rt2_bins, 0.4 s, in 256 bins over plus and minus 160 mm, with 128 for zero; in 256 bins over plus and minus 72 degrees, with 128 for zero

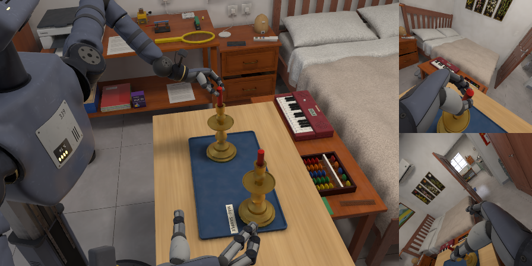R 521 -209 556, 6 98 -19, 100 -6 -2, 96, tips 15 -12 123, 21 106 124, 4 106 125, -13 107 122, -28 104 102. L 395 524 314, 73 -32 -61, -39 -92 1, 14, tips 15 -30 124, 24 -59 126, 7 -60 125, -10 -42 56, -22 -42 51. Camera 592 -514 1005, -20 74 -64, 98 21 -6

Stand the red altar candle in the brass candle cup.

0 128 128 128 128 128 128 0 128 128 128 128 128 128 128 128 128 128 128 128 128 128 128 128 128 121 128 128 128 255 128 128 128 128 128 128 128 128 128 128 128 128 128 128 128
